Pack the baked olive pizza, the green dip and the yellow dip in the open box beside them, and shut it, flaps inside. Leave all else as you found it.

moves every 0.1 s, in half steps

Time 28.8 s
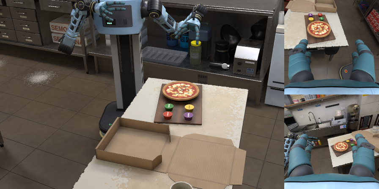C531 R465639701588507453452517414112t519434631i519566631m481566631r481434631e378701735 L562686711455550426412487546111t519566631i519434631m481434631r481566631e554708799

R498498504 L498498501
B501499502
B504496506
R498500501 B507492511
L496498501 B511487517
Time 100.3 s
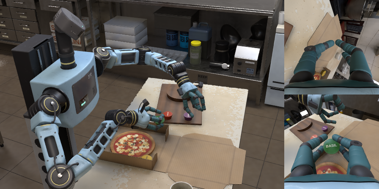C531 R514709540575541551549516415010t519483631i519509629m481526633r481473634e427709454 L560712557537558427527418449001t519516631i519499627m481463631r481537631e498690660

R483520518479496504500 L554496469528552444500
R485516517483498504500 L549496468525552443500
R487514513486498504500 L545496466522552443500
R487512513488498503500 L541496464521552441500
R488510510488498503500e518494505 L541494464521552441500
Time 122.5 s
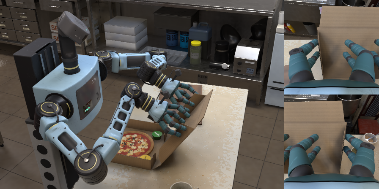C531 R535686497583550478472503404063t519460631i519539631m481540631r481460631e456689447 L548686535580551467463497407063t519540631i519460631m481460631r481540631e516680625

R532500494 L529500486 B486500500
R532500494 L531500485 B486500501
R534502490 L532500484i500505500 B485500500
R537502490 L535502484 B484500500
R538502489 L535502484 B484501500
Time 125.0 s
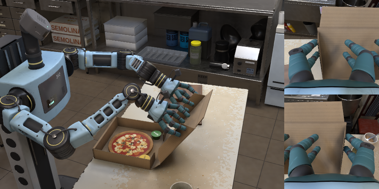C531 R535687497583551478473503404063t519460631i519540631m481540631r481460631e426683473 L548687536580551467464497407063t519540631i519460631m481460631r481540631e477677623

R535500491 L532500484 B485501500
R533500493 L531500485 B486501500
R532500494 L529500486 B486500500
R530500495 L527500487 B487500500
R527500494 L526500485 B488500500
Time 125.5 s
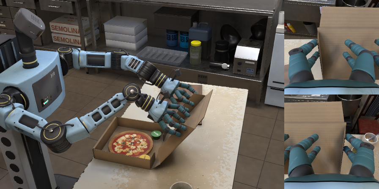C531 R535686497583551478473503404063t519460631i519540631m481540631r481460631e422682480 L548686536580551467464497407063t519540631i519460631m481460631r481540631e470676620

R526500495 L525500486 B489500500
R527500497 L523500487m500507499 B490500500
R524500496 L521500489 B490500500
R521500499 L517500489 B491500500
R518500498 L515498490i500505501 B492500500
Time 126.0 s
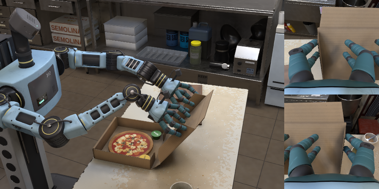C531 R535686497583551478473503404063t519460631i519540631m481540631r481460631e420680485 L548686536580551467464497407063t519540631i519460631m481460631r481540631e464675617

R516500499 L512498490m500507500 B493501500
R514500500 L511500491 B494501500
R513500501 L510500493i500505500 B495500500
R509500503i500495499 L507500493 B496500500
R508500502 L505500492i500505499 B496500500
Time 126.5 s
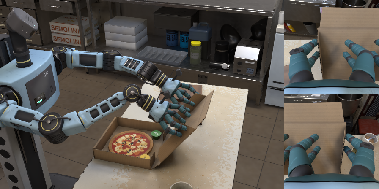C531 R536687497583551478473503404063t519460631i519540631m481540631r481460631e418679489 L548686535580551467464497407063t519540631i519460632m481460631r481540631e461674615

L501500494
hold
R501500504i500496500m500493499
Lm500507500
L495500496
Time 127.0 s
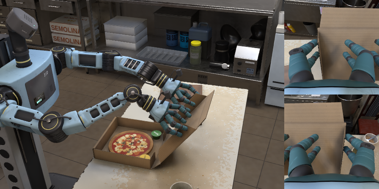C531 R536686497583551478473503404063t519460631i519540631m481540631r481460631e418678490 L549687535580551467464497407063t519540631i519460631m481460631r481540631e460674614

hold
Rm500493500
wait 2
R493498512498500501500 L489498502500498500500
R488496518497502499500 L482494509501496497500i500504499
R474490526495502496500 L470490520501494494500
R463486534495500492500 L456486528501494490500
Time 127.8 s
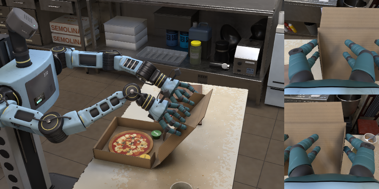C531 R535686499583550476472502404063t519460631i519540631m481540631r481460631e418679490 L547686537581550469466498406063t519540631i519460631m481460631r481540631e461674617

R446482538493496486500 L440482532499496484500
R431480538492494481500m500493500 L426480534497502481500
R420480535493490478500e457534437 L418480532493506478500
R415482531493488478500i500496501e451532436 L414482530491512479500m500506500
R412486529494486480500e448530438 L412486529492514481500
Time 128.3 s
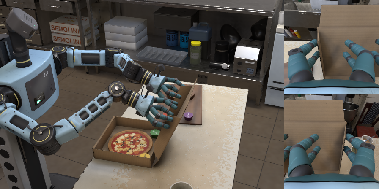C531 R524682504589539477475500403064t519460631i519540631m481540631r481460631e411685479 L536682543587539468466500406063t519540631i519460630m481461631r481540631e462678632

R412490529496484483500e447528444 L412490529494516483500
R410494527498482487500i500495500e444528448 L412494529494516487500
R410498527500480488500m500494500e444522451 L412498529495518489500m500505500
R410502527499480491500e442516452 L412502529497520492500i500505501
R412506526498478494500m500495500 L413506531497522495500
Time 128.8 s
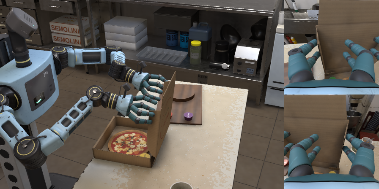C531 R505679510596526487486500401065t519460631i519541632m481539631r481460631e399690468 L517679549586526456455500411064t519540631i519460631m481461631r481540631e459681647

R412510526499476498500i500494500 L413508531499524498500m500504500
R411514525501474502500i500493499 L414512532501524502500
R413518524501472504500m500497499 L415516531503526505500m500503500
R413522521500470507500 L416522533504530507500
R415526520498466511500i500492500e419484457 L419526534507534507500m500502500
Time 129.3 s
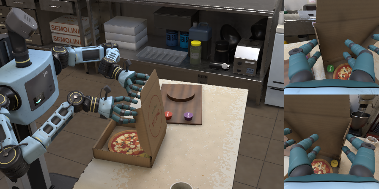C531 R488681514597525503503500400065t519460631i519542631m481537631r481460631e386691459 L501681555578526443441500419064t519540631i519459631m481462631r481540631e453682662

R417530519497462514500m500499500e412476457 L422530534509538511500i500506500
R419534515498460516500i500491500m500501500e411464463 L426534536512540511500m500501500
R422538513498456518500m500503501e410464468 L430538536513544513500m500500499
R429538508498454518500i500490500m500504500e410460473 L438538536512546511500i500507500m500498500
R437536506497452517500i500489500m500503500 L445536533512548511500i500508500m500497500
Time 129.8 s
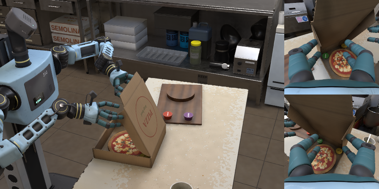C531 R472688517590534526528499404066t519460631i519542631m481538631r481460631e368685451 L486688562559535427422501438065t519540631i519458631m481462631r481540631e442678678

R448532501495450515500 L459534532511550510500
R459530496496448512500i500489500 L469530530511550510500
R467526493496448512500i500489500 L477526527510550508500i500509500
R470524491498448511500i500489500 L479524526509550506500
R470524491497448509500 L480524525508552505500
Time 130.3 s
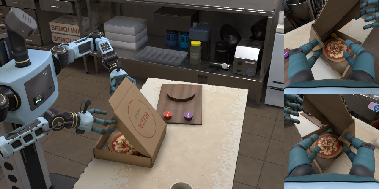C531 R462694516574543552558499418063t519460631i519540631m481540631r481460631e356680450 L478694568531543415406501466064t519540631i519460631m481460631r481540631e433675686

R470524494497448509500 L480524525508552505500
R469524496497448509500 L478524524507552507500
R469524496498448511500 L476524523507550507500i500507500
R468526499500452512500 L475526521505546511500
R469530504504458514500 L473532518504542514500
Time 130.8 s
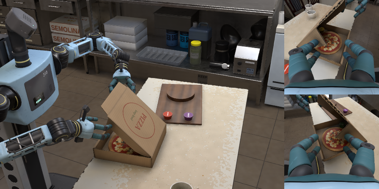C531 R456699514551549571580503440062t519460631i519539631m481540631r481460631e356681450 L474699574502549413400498496063t519540631i519460631m481460631r481540631e432676686

R467536507509468518500i500492501 L469538515504534521500
R466542510513476523500 L467542512503526527500
R467542512515482523500i500493501 L468542509502518529500
R472540511515486523500 L471540507501514528500
R479532511512488518500 L474534505501510523500i500506501
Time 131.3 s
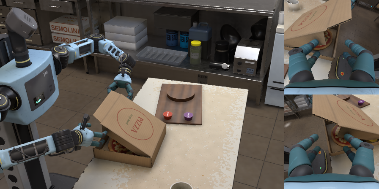C531 R449707515533548581587518453062t519460631i519538631m481540631r481460631e357684450 L469707577481548415402482511062t519540631i519461631m481460631r481540631e433678685

R485524510509490513500i500494500 L481524503501508516500
R489514509505492508500i500495500 L487514499
L491508497
Ri500496500 L492504495499504503500
Ri500496500
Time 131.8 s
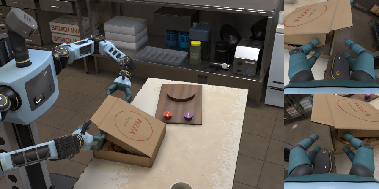C531 R447711516528547584586526457062t519460631i519538631m481540631r481460631e357685450 L467710578476547415404475513063t519540631i519461631m481460631r481540631e433679685

Li500505500
Ri500496500
R499498506501496502500i500497500 L495500496499506503500
R501498504503494505500 L495500496502508506500
R499498503503490512500 L496498498504510514500
R498496501506486520500i500497501 L496498498509514521500
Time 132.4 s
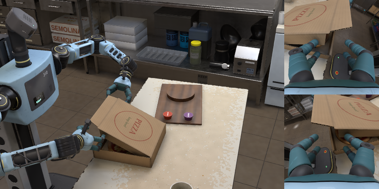C531 R447711516525547584586529458062t519460631i519539631m481540631r481460631e358685450 L466710578473547416405472514063t519540631i519460631m481460631r481540631e434680685

R497496499507482529500 L496498498511518528500e540506467
R498498497510478537500i500498501e561512510 L496500498513522535500
R498498497509476539500 L496500498516524540500
R499498498508476542500 L497500499519524540500
R500498500504476543500 L496498498521524539500
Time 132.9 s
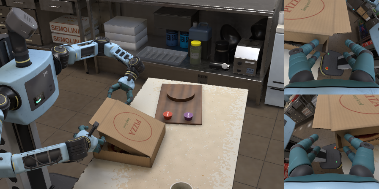C531 R446711514504547588581550470063t519460631i519539631m481540631r481460631e368687452 L466710579454547425416450520061t519540631i519462631m481460631r481540631e441681678

R500498500501478542500 L496498498524522537500i500503501
R501498504497484540500i500498500 L497498495525518531500i500502501
R500498507496492534500i500499500 L496500493524508525500i500501501
R499498513493506526500 L491500489519494518500i500500501
R497500517494520516500 L486500485514480510500i500499501
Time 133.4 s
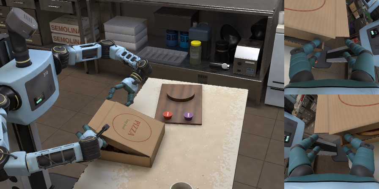C531 R446711514485547587567569474063t519460631i519539631m481540631r481460631e378688455 L466711579439547436430431516060t519540631i519464631m481460631r481540631e448681671

R495500522493532507500 L482500483511468502500i500498501
R495500525494540502500i500499500 L481502482508460497500i500498500
R496502527492542495500 L481502482506458491500i500498500
R496502527489542490500 L481504479503460486500i500498500
R496504527486536483500 L481506479503464479500
